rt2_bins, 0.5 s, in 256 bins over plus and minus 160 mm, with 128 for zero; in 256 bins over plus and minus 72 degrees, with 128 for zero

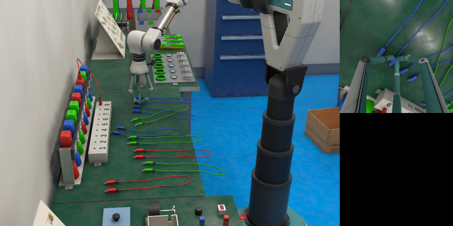R 348 -540 11, 0 0 -100, 24 97 0, 6, tips 0 -14 198, 6 4 198, -5 5 198. Base. Camera 1041 1111 863, -41 -79 -45, -89 46 0

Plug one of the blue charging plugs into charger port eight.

0 134 126 191 128 128 129 247 128 129 128 130 128 129 126 126 128 128 128 128
